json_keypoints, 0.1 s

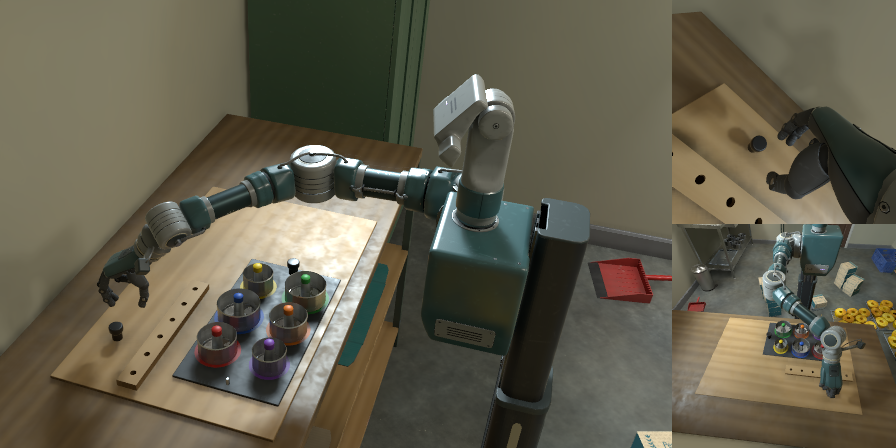R 724 73 100, -1 -1 -100, 99 14 -1, 46, tips 15 16 124, 24 77 125, 6 77 125, -10 40 66, -21 39 59. Base. Camera 20 1081 1135, 21 -79 -58, -96 -28 4
{"arm": {"points": [725.0, 74.3, 219.9, 690.8, 68.7, 100.3, 756.5, 78.2, 99.5], "thumb": [15.3, 15.9, 124.0], "index": [23.5, 77.4, 125.2], "middle": [6.0, 77.3, 124.9], "ring": [-9.6, 40.5, 65.7], "little": [-21.0, 38.8, 59.4]}, "base": [0.0, 0.0, 0.000]}

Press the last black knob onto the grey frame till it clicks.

{"arm": {"points": [743.7, 93.7, 198.7, 710.4, 87.5, 78.9, 776.0, 98.8, 78.5], "thumb": [15.4, 16.0, 124.0], "index": [23.4, 76.8, 125.2], "ring": [-9.6, 41.2, 65.7], "little": [-21.1, 39.4, 59.1]}}
